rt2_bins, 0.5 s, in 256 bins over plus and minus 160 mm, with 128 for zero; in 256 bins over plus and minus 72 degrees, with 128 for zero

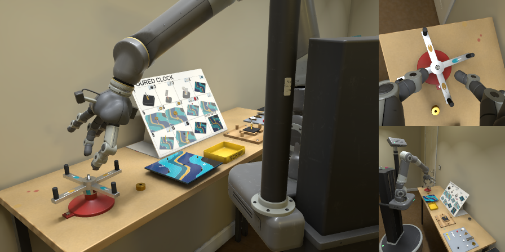R 222 516 1002, 2 45 -89, 95 28 16, 48, tips 0 -37 176, 30 124 157, 0 34 178, -30 119 162. Base. Camera -596 473 1315, 92 -24 -30, -26 -97 -2

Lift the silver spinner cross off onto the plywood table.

0 124 138 121 131 144 99 175 128 128 128 128 128 128 128 128 128 128 127 130 128 128 128
